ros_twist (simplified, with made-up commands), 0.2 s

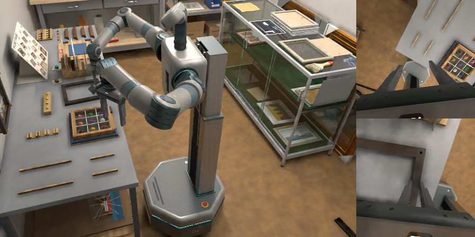R 463 -426 20, 0 0 -100, -100 -9 0, 25. L 436 265 283, 0 0 -100, 64 -77 0, 90. Base. Camera 503 1409 1190, -24 -74 -63, -96 29 2

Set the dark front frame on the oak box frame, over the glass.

right_twist: {linear: {x: 0.005, y: -0.002, z: 0.000}, angular: {x: 0.00, y: 0.00, z: 0.00}}
right_gripper: {position: 0.000}
left_twist: {linear: {x: 0.000, y: 0.000, z: 0.000}, angular: {x: 0.00, y: 0.00, z: 0.00}}
left_gripper: {position: 0.090}
cmd_vel: {linear: {x: 0.000, y: 0.000}, angular: {z: 0.00}}
